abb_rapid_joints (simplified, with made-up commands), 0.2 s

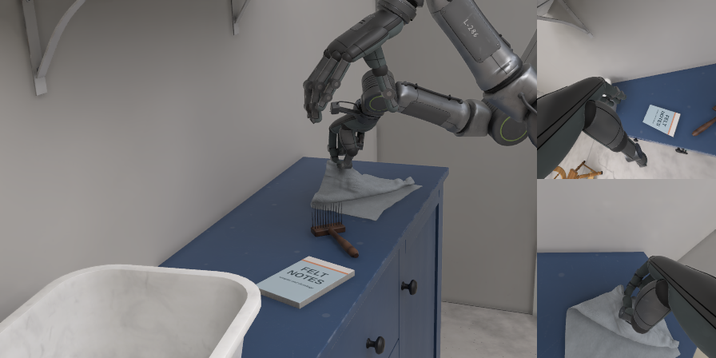R joints 17 14 97 -25 -100 78, 614 -448 70, 14 -3 -99, 15 -99 5, 0, tips 21 47 127, 23 63 128, 8 53 75, -12 51 67, -26 50 60. L joints 49 -14 98 -18 -108 11, 708 26 330, 0 0 -100, -100 0 0, 114, tips 18 13 147, 25 -124 148, 5 -124 149, -15 -125 145, -33 -123 122. Torso joints 848. Camera 1033 1193 608, -14 -94 -31, -98 17 -6
T_ROB_R: MoveAbsJ [17.2,14.0,96.9,-25.1,-100.5,78.4], v10, fine, tool0;
T_ROB_R: g_MoveTo 0.0;
T_ROB_R: Set_thumb [20.7,46.9,126.6];
T_ROB_R: Set_index [22.8,62.8,128.3];
T_ROB_R: Set_middle [8.1,53.4,74.8];
T_ROB_R: Set_ring [-11.9,51.3,66.6];
T_ROB_R: Set_little [-26.3,49.8,60.4];
T_ROB_L: MoveAbsJ [49.3,-14.2,97.8,-18.1,-108.1,10.7], v10, fine, tool0;
T_ROB_L: g_MoveTo 114.2;
T_ROB_L: Set_thumb [17.9,12.6,147.0];
T_ROB_L: Set_index [25.1,-124.1,148.4];
T_ROB_L: Set_middle [4.8,-124.5,149.1];
T_ROB_L: Set_ring [-14.9,-125.3,144.6];
T_ROB_L: Set_little [-33.4,-123.0,122.4];
Set_torso [848.4];

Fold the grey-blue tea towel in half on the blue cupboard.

T_ROB_R: MoveAbsJ [12.7,10.6,104.7,-27.0,-93.5,70.9], v200, fine, tool0;
T_ROB_R: Set_thumb [23.6,66.7,114.9];
T_ROB_R: Set_index [26.5,44.2,115.7];
T_ROB_R: Set_middle [8.0,53.3,75.1];
T_ROB_R: Set_ring [-12.0,51.5,66.4];
T_ROB_R: Set_little [-25.7,49.6,60.5];
T_ROB_L: MoveAbsJ [49.3,-14.2,97.8,-18.2,-108.0,10.7], v10, fine, tool0;
